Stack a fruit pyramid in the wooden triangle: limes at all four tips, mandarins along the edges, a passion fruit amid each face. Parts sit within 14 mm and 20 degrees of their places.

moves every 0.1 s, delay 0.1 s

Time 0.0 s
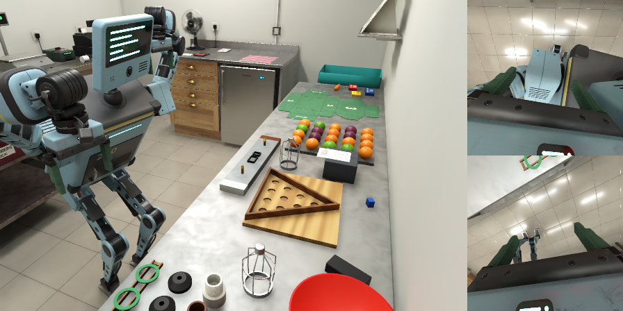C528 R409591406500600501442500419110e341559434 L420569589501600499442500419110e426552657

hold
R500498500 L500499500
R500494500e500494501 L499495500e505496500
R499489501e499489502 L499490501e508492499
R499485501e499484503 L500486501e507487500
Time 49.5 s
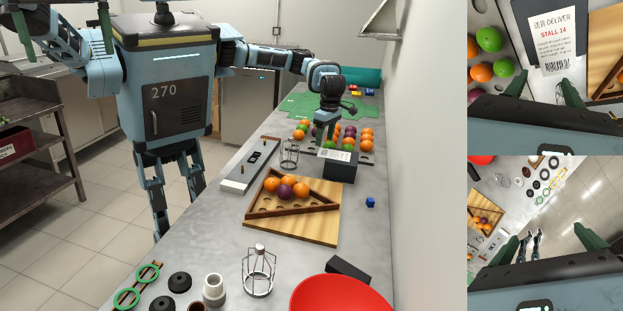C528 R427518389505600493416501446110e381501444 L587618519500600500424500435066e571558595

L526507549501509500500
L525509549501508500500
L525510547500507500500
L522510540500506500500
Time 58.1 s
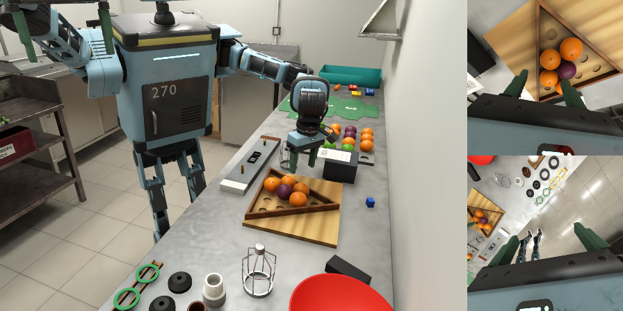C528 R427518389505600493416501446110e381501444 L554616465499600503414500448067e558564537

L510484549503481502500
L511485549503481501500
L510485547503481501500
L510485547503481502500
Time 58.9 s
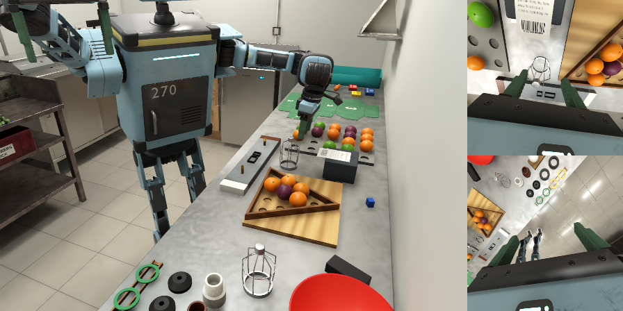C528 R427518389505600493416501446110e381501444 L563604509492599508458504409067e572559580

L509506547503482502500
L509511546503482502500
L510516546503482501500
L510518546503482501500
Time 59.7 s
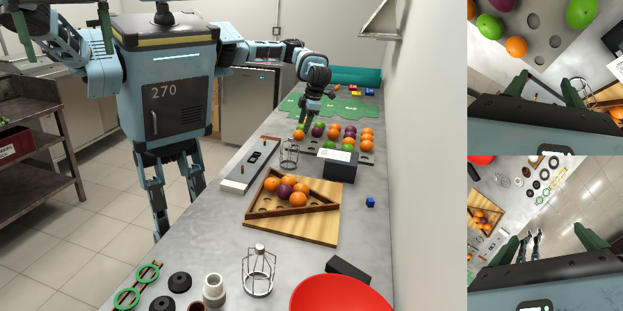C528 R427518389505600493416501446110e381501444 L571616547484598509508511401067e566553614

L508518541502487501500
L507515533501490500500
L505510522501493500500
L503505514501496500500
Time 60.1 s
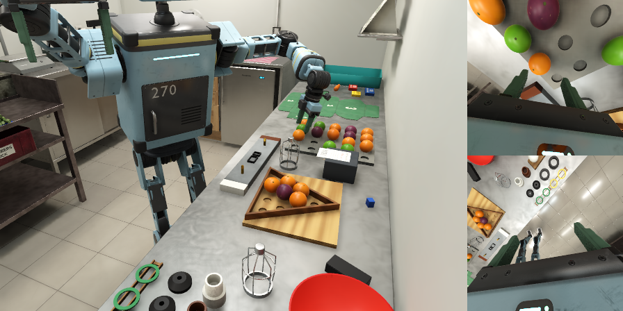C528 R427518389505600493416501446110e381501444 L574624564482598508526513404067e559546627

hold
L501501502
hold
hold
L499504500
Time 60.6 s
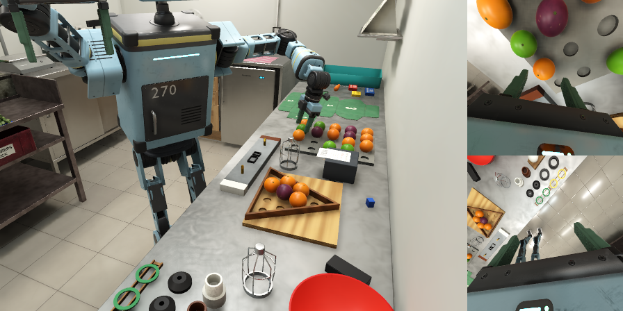C528 R427518389505600493416501446110e381501444 L575624566482598508528513405067e558545628

L498509501500500500497
L497515503
L497520503
L496520503499500500497
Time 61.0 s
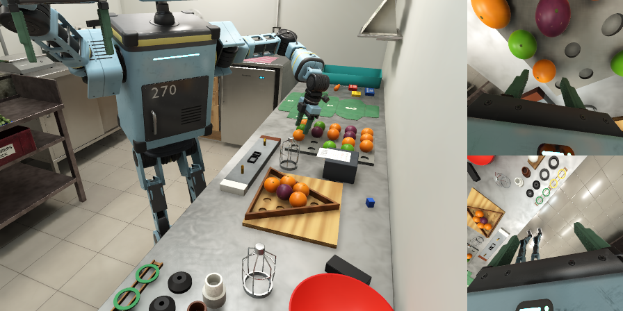C528 R427518389505600493416501446110e381501444 L574629566482598509528513405064e559546627

L497517503499500500494
L498512502
L498508501
hold
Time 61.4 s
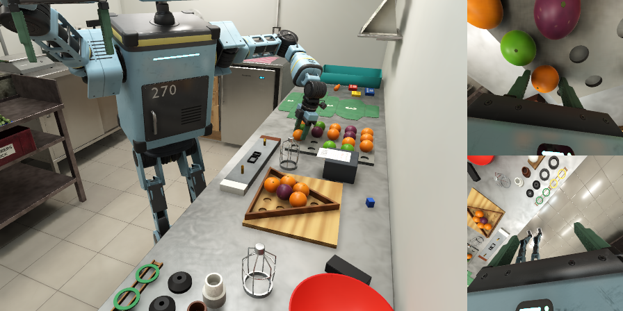C528 R427518389505600493416501446110e381501444 L573636567482598508528513405058e559547626

hold
L500500500500500500492
hold
L500500500500500500492
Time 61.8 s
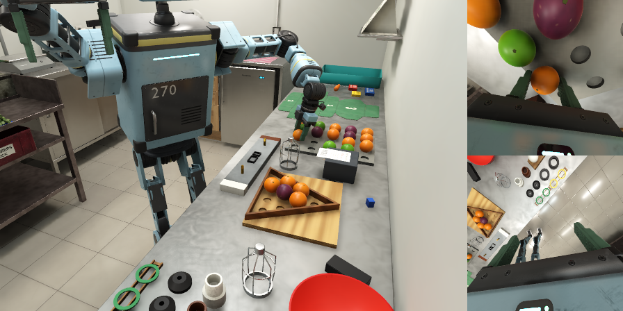C528 R427518389505600493416501446110e381501444 L573636567482598508528513405053e559547626

hold
hold
hold
L500494500500500500492
L501486500
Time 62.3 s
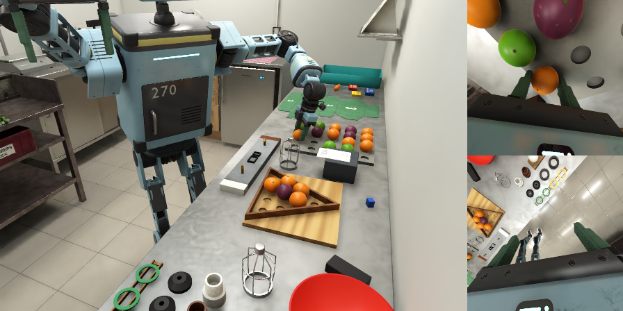C528 R427518389505600493416501446110e381501444 L573636567482598508528513405050e559547626

L501472500
L500462498e493494510
L497459486500499499500
L493462473500498499500
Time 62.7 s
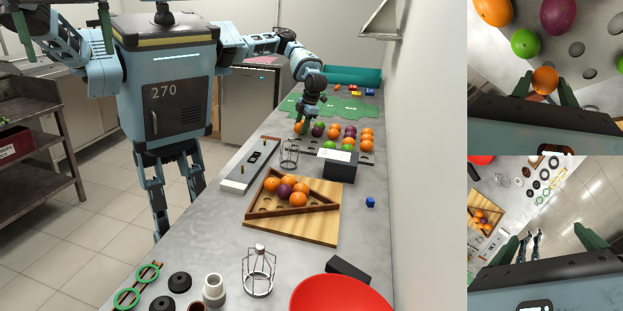C528 R427518389505600493416501446110e381501444 L573623566482598507528512405050e557544629

L488470462501497499500
L486476453500497498500
L486479449499497498500
L485480450499497498500
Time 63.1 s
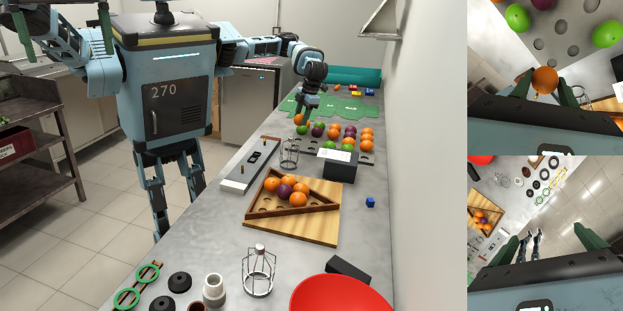C528 R427518389505600493416501446110e381501444 L567611549484599507532512406050e564550618

L485480451499497498500
L485480450499497498500
L486481449499497497500
L485485449499497497500e510506447
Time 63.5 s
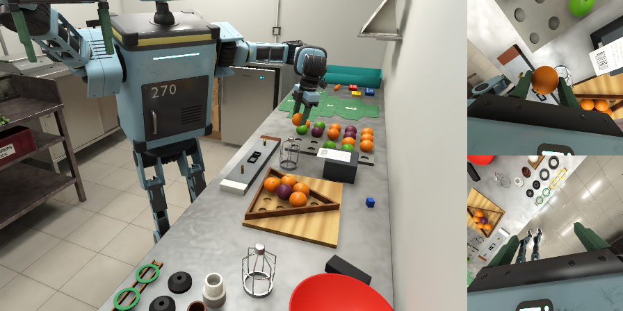C528 R427518389505600493416500446110e381501444 L561602528487599505537510407050e570556598

L484491448499496497500
L484497447499496498500
L484505448499497498500
L484510448499497497500
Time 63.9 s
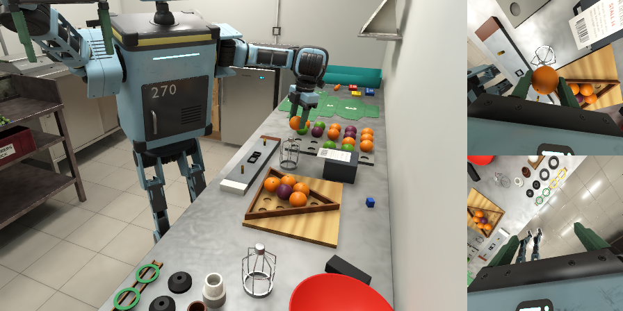C528 R427518389505600493416500446110e381501444 L555599508490599504542508409050e572558580

L484515449499497497500
L485517449499497497500
L485519450499496498500
L485519450498496498500e483505455
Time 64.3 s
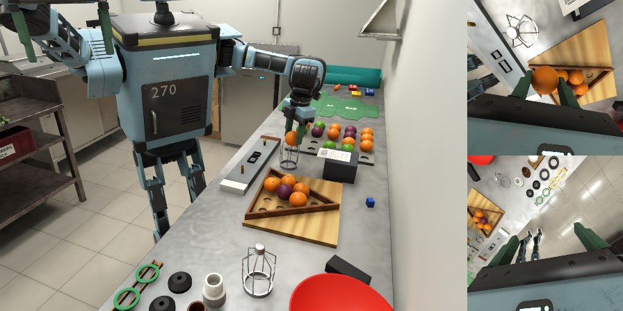C528 R427518389505600493416500446110e381501444 L548605486493600503546506411050e568562558

L485519451498497497500
L485519451499498497500
L485519450499498498500
L486518452499497498500
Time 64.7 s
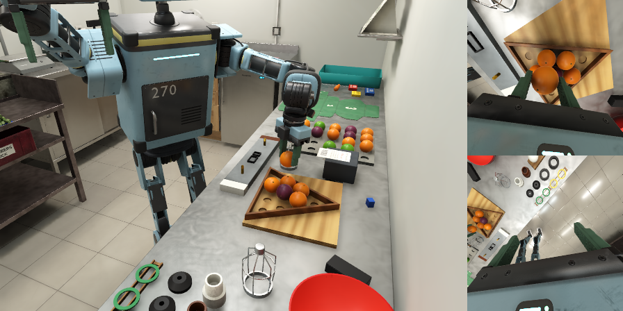C528 R427518389505600493416500446110e381501444 L541613464497600502550503414050e558565538

L488516457499498498500
L490513465499499498500
L494509476498499499500
L497506486
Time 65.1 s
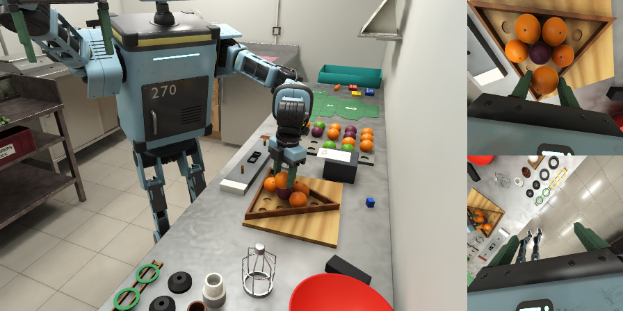C528 R427518389505600493416501446110e381501444 L535620446499600501553502415050e544566521

L500503494
hold
L501500500
hold
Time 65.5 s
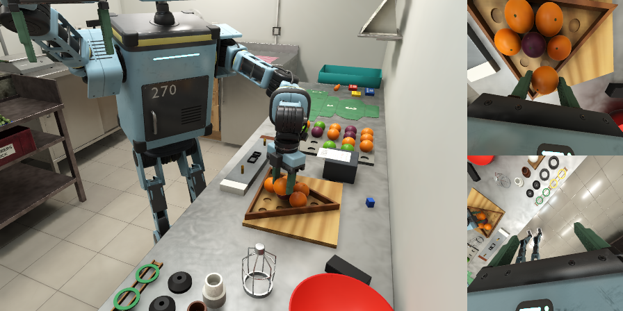C528 R427518389505600493416501446110e381501444 L535621442499600500554500416050e541566518

L500501500
L500505500
L500510501
L500518501500500499500
L500524501
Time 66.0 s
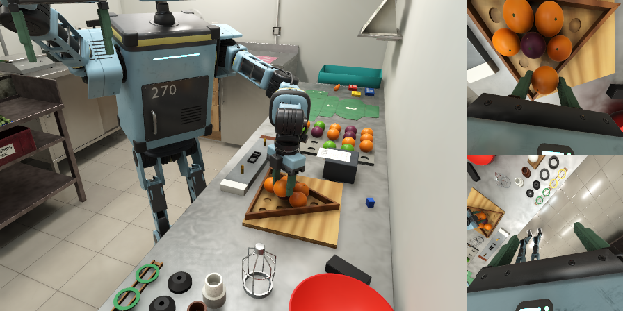C528 R427518389505600493416501446110e381501444 L535623442499600500554501416050e540567518

L499524501e496508500
L500519501e497505500
L500512501e498504500
L500509501500500500510
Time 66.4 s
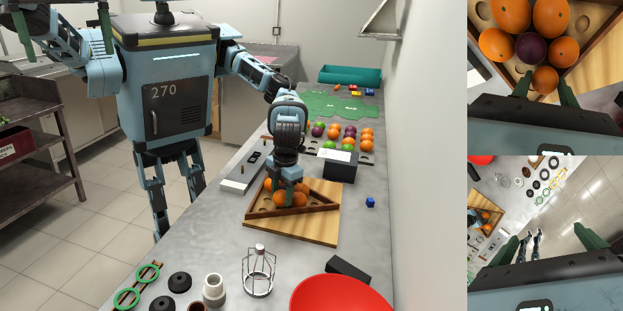C528 R427518389505600493416501446110e381501444 L535633442500600500554500416050e539571518

hold
L501503500
hold
hold
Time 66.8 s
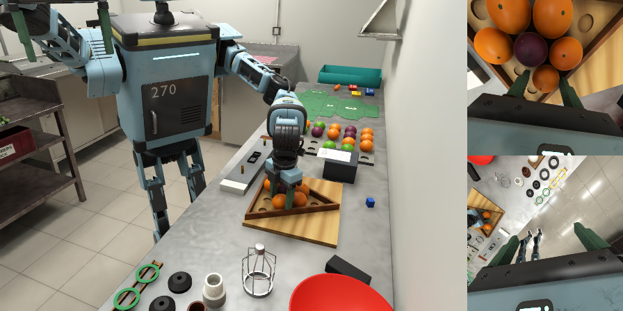C528 R427518389505600493416501446110e381501444 L535635442500600500554500416059e538572519

hold
hold
L501497500
L501489501501499500507
L504475504501500500500
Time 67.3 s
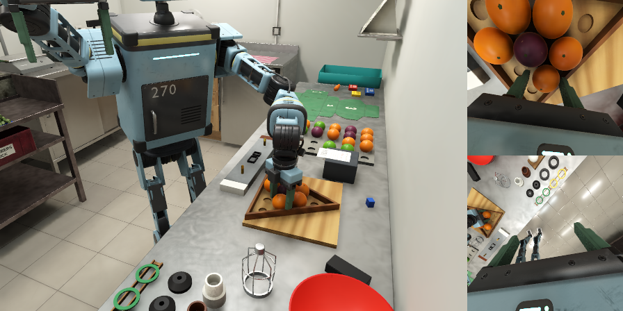C528 R427518389505600493416501446110e381501444 L535634443500600500554500416060e539572519

L509467511500501499500
L520475525500502499500
L530488538500502499500e536496537
L536494544500503499500e537497543
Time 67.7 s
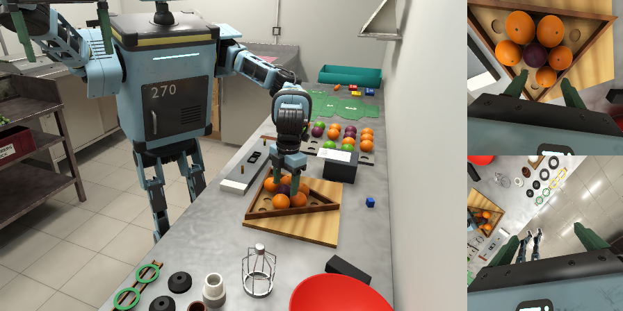C528 R427518389505600493416501446110e381501444 L541623450502600500552499415066e550567529

L536494544500503499500e533497545
L535494544500503498500e528496545
L534495544500503498500e524495545
L535495544500504498500
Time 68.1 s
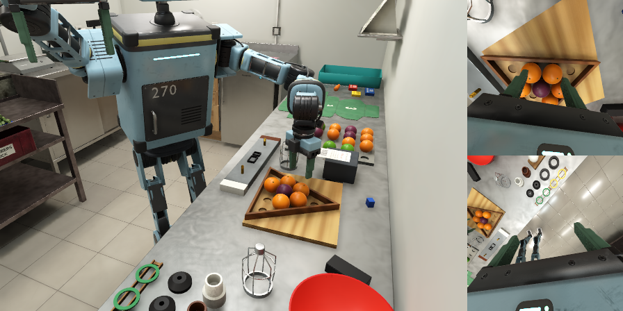C528 R427518389505600493416501446110e381501444 L556620469505600499549497413066e563566548

L535496544500504498500
L536495543500503498500
L535495543500503498500
L535496543500504498500
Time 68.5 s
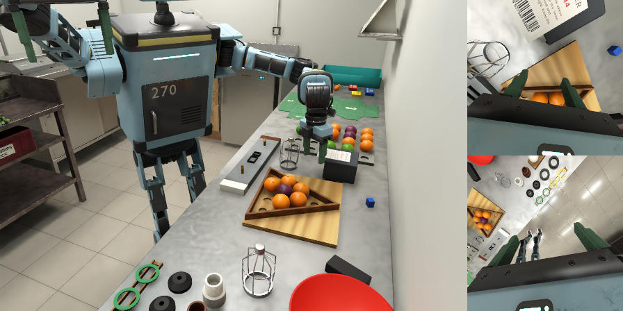C528 R427518389505600493416501446110e381501444 L570618486507600498544495410066e569564563

L535498544500504498500e505490544
L535500544500504498500e503489543
L536500544500503498500
L535502544500503499500
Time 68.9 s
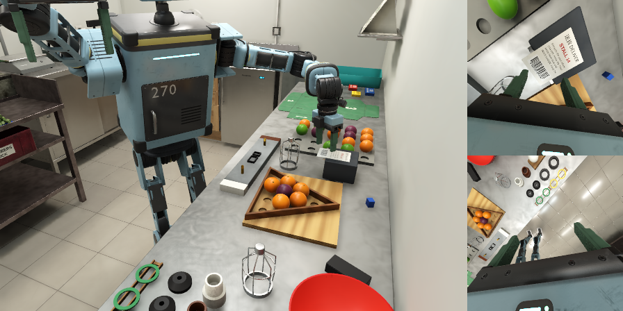C528 R427518389505600493416501446110e381501444 L585617505510599497539493408066e571560582

L535502543499503498500
L535505543499504498500
L535508543500504498500
L535509543500503498500
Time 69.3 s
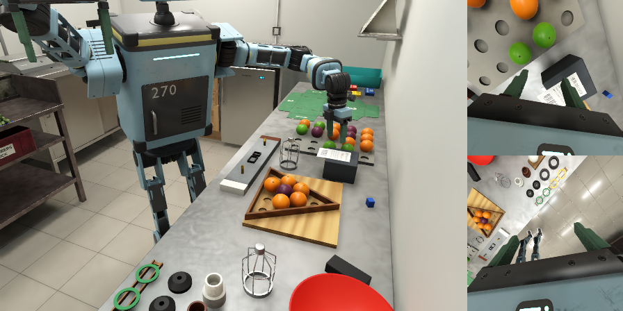C528 R427518389505600493416501446110e381501444 L602619526513599495533491406066e569557602

L533510542500502498500
L529511537500502498500
L524510529500502499500
L516508520
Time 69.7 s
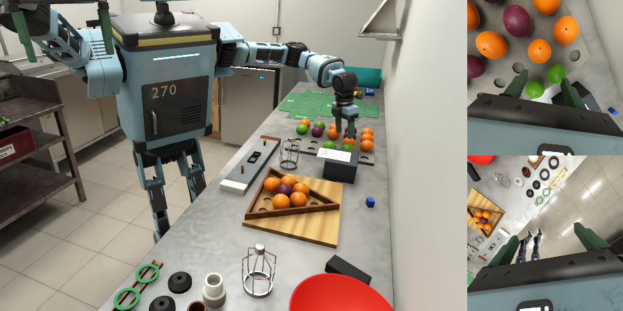C528 R427518389505600493416501446110e381501444 L616623543515599494529490405066e567555610

L510505512
L504503506500500499500
hold
hold
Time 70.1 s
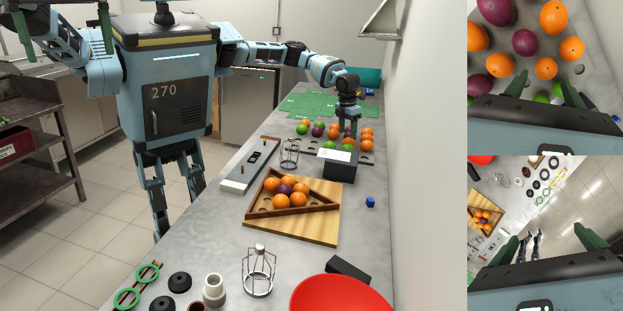C528 R427518389505600493416501446110e381501444 L619625548516599494528490405066e566555611

hold
L501504499
L502508499500500500497
L503515499
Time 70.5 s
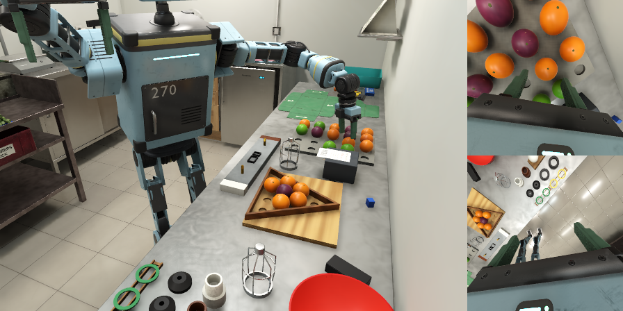C528 R427518389505600493416501446110e381501444 L620627547516599494528490405063e567556611

L503519498500501501497
L503520498
L503517498499500500497
L502512499
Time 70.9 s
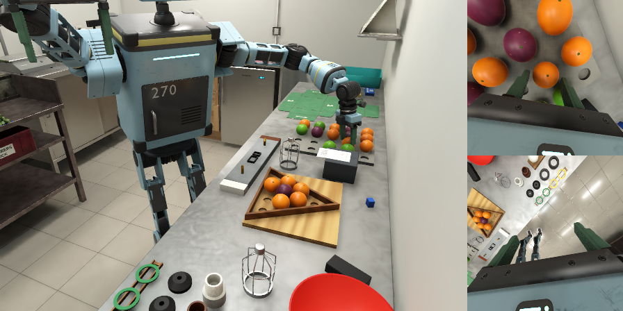C528 R427518389505600493416501446110e381501444 L621634546515599493528489405057e567558608

L501507500500500500500
L501503500
hold
hold
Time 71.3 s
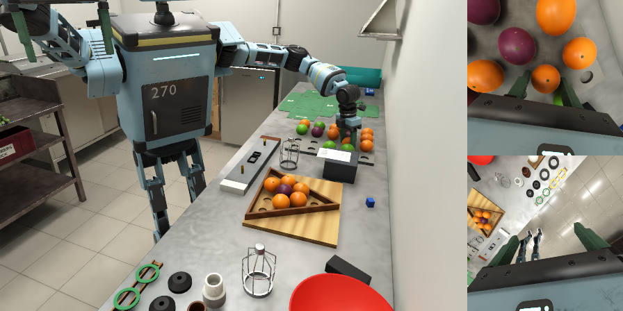C528 R427518389505600493416501446110e381501444 L622636546515599493528489405057e568559607

L500500500500500500492
hold
L500500500500500500492
hold
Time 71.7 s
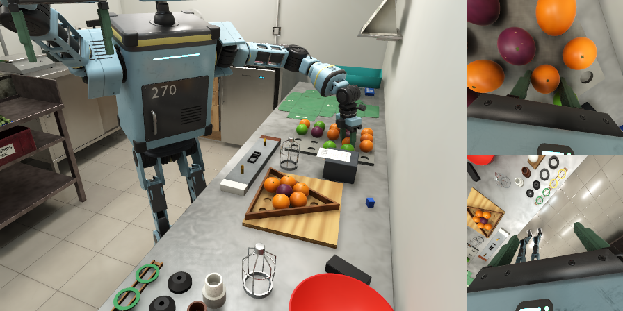C528 R427518389505600493416501446110e381501444 L622636546515599493528489405051e568559607

hold
hold
L500494500500500500492
L500486500
L501473500
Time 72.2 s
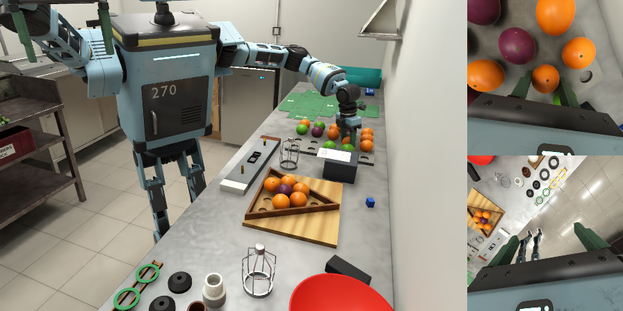C528 R427518389505600493416501446110e381501444 L622634546515599493528489405050e567558608

L499463498
L490461490500501501500
L480466481501501501500e501491499
L470476471501501501500e503495492
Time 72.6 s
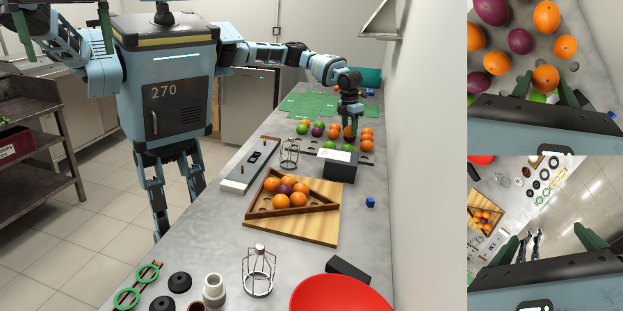C528 R427518389505600493416501446110e381501444 L617619542515599493527490404050e567554609

L464485465501501502500e505500486
L461490463501501502500
L461491462501502502500
L462490462
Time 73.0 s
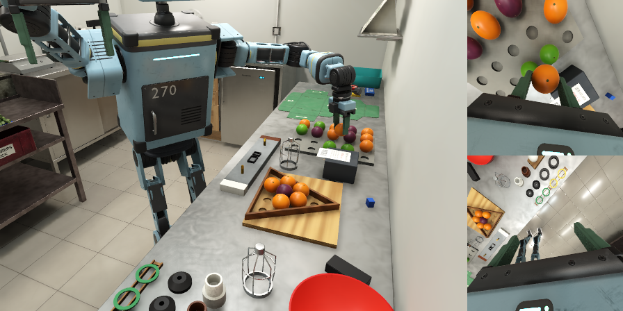C528 R427518389505600493416501446110e381501444 L601613527512599495525492404050e570555602

L461493462501501502500
L461496462501501502500
L460499462501502502500e504504467
L460500463501502502500
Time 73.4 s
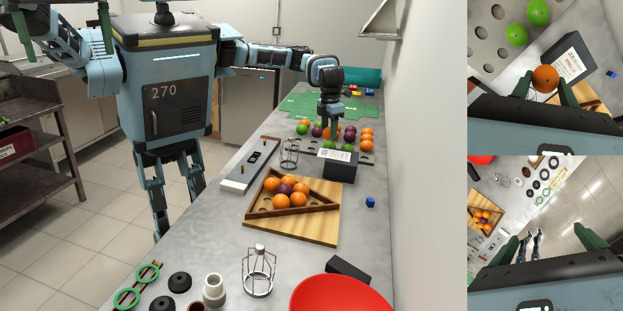C528 R427518389505600493416501446110e381501444 L584611510510599496524494403050e572558589

L461500463500502502500
L461502462500502503500
L461503462501501503500
L460504463501501502500
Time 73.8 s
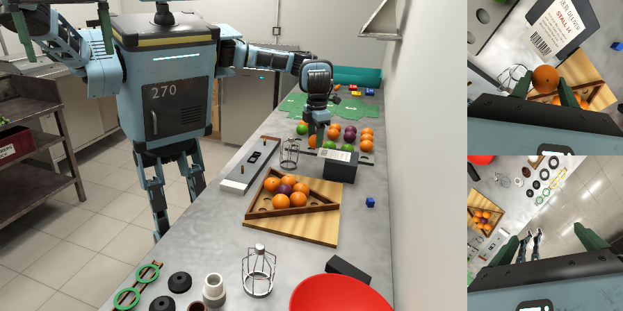C528 R427518389505600493416501446110e381501444 L569612496506600497522495402050e571560576

L460505462501502501500e491505457
L461506463501502502500e489504457
L461506462e486505457
L461507463500501502500e483507458
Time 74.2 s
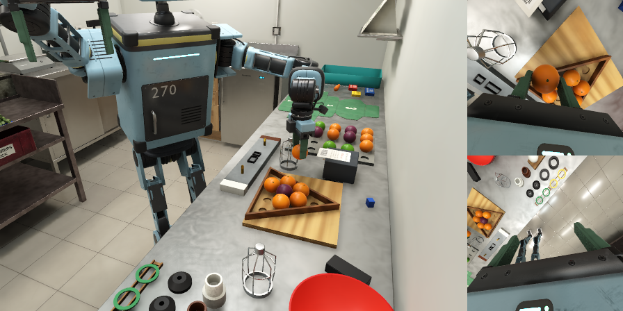C528 R427518389505600493416501446110e381501444 L552614480504600499520498402050e567563557

L461505463500501502500e480505458
L461506463500501501500
L462508464500501501500
L468509469500501501500
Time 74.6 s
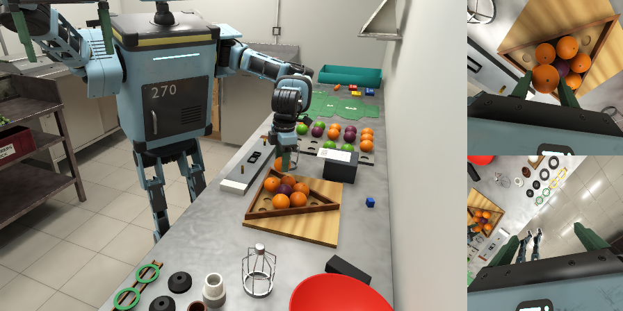C528 R427518389505600493416500446110e381501444 L535617464502600499518499402050e559566539

L474509475500501501500
L483507484
L490505491
L496502496
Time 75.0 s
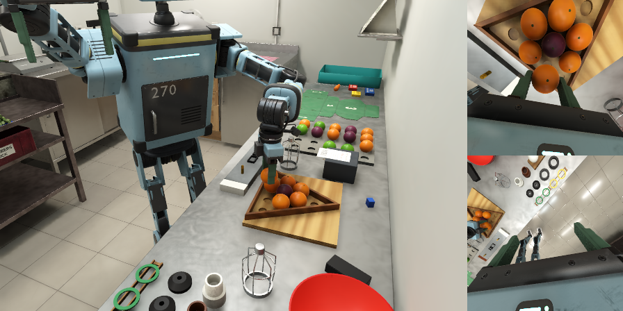C528 R427518389505600493416501446110e381501444 L525621454500600500517500402050e549568527

hold
hold
L500504500
L500510499
L500519499
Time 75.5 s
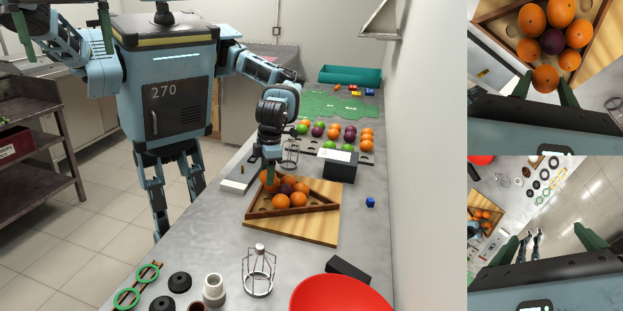C528 R427518389505600493416501446110e381501444 L525621453500600500517499402050e548569526

L500524499500501501500e496508499
L500524499e496508499
L500519498500500500500e496507498
L499514499
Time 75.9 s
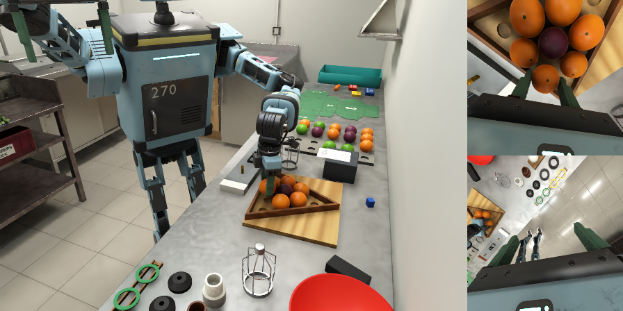C528 R427518389505600493416501446110e381501444 L525630453499600500516500401050e547572526

L500508499500500500510
L500503500500500500507
L500502501
hold
